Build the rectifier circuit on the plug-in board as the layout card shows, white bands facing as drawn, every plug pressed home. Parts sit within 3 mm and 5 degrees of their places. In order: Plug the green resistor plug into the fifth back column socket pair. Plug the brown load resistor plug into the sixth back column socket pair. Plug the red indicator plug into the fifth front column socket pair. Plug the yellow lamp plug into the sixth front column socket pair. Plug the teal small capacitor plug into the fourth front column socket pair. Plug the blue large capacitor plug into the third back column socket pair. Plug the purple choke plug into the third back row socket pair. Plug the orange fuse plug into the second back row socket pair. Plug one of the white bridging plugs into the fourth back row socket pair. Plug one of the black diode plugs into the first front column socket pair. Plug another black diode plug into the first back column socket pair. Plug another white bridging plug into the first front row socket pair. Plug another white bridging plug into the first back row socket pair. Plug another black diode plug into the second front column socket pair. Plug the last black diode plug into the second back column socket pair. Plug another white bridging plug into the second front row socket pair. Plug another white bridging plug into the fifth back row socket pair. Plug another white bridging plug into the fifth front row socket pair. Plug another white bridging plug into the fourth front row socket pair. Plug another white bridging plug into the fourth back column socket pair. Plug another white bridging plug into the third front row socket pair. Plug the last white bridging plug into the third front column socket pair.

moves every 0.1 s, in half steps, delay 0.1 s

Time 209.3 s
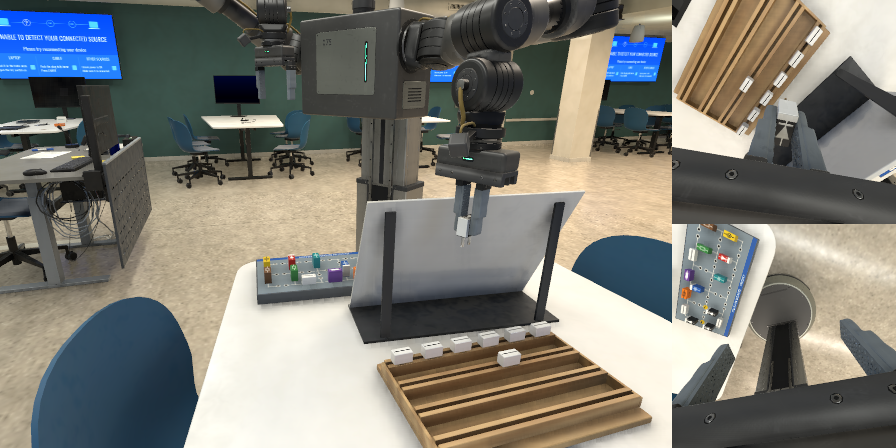C519 R461509540500600501426500567110e404429561 L549551403498600499433499574016e599464435

L431418548504480501500e459432499
L434422556506478500500e460430503
L437436570506476500500e468442505
L442454586504476501500e472452506
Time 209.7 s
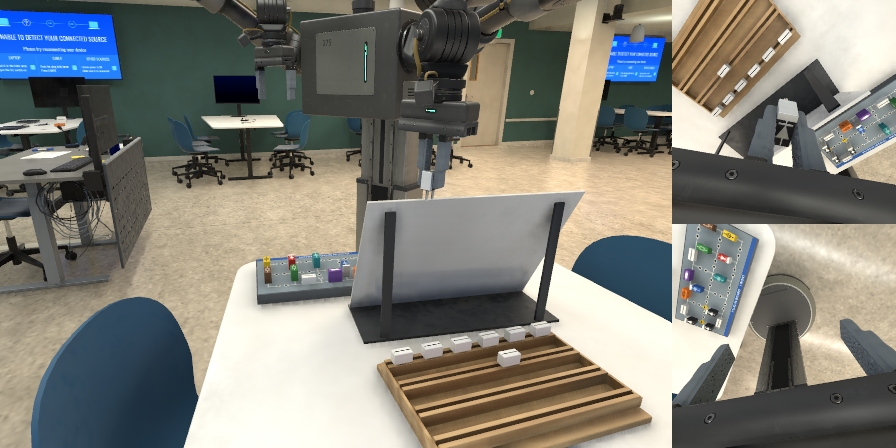C519 R461509541500600501426500567110e404429561 L538537411497600501424497565016e593454435

L455490598504474501500e480472503
L466522604504472501500e483494497
L479550602506472500500e481514490
L485566596503474500500e476534485
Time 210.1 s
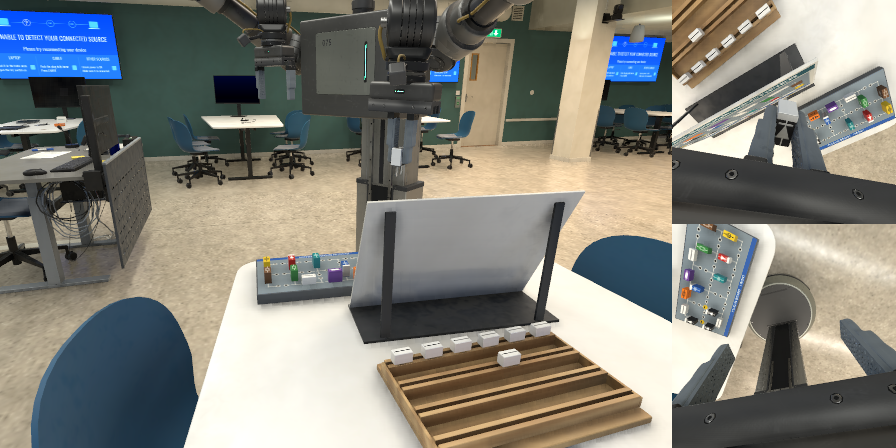C519 R461509541500600501426500567110e404429561 L528533429497600502414496550016e588447435

L489578589503476500500
L491584586501476501500
L493586582500474500500
L494588581500474500500
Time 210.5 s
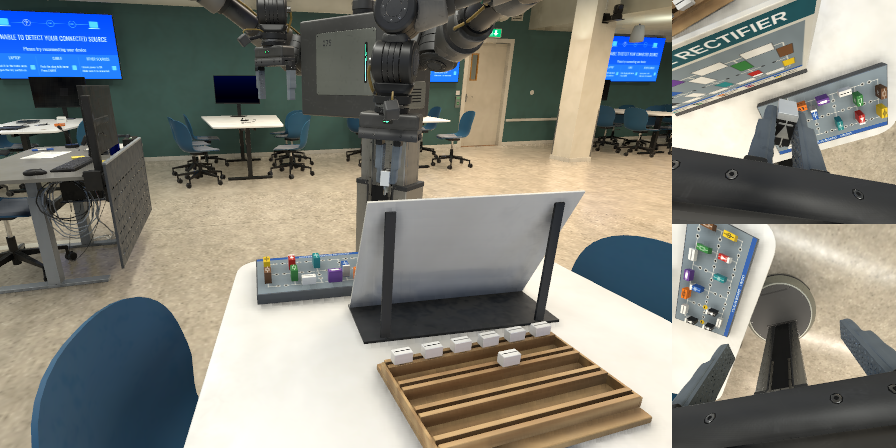C519 R461509540500600501426500567110e404429561 L526547447497600503406496535016e582455432

L494590578501476499500
L496588574500476497500e422558486
L497590572499476499500e412568493
L497592572499474499500
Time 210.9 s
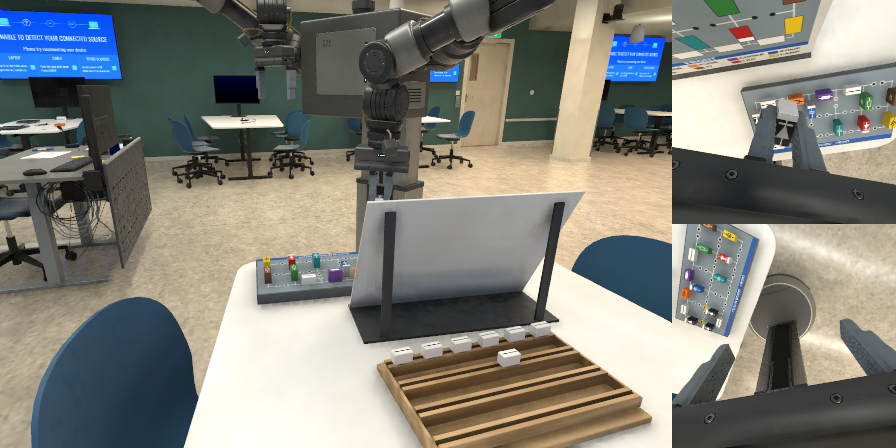C519 R461509540500600501426500567110e404429561 L525567464498600502401498516016e563469429

L495594571499474499500e421602507
L494590567499474499500e434612514
L495588562499472499500
L495576554499474499500
